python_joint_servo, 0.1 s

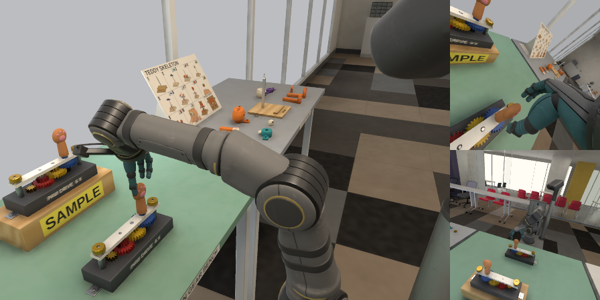R joints 112 -9 111 82 -27 82 73, 467 -55 164, 2 -2 -100, 31 -95 2, 55, tips 13 6 105, 20 73 106, 5 73 105. Torso joints 316. Base. Camera 39 429 548, 37 -82 -44, -91 -41 0
arm.servo_j([1.962, -0.165, 1.944, 1.435, -0.476, 1.424, 1.280])
arm.gripper.move(0.055)
arm.move_thumb(0.013, 0.006, 0.105)
arm.move_index(0.020, 0.073, 0.106)
arm.move_middle(0.005, 0.073, 0.105)
torso.move(0.316)
base.move(0.000, 0.000, 0.000)

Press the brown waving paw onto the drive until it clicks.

arm.servo_j([1.839, 0.236, 2.198, 1.582, -0.917, 1.582, 1.596])
arm.move_thumb(0.013, 0.005, 0.104)
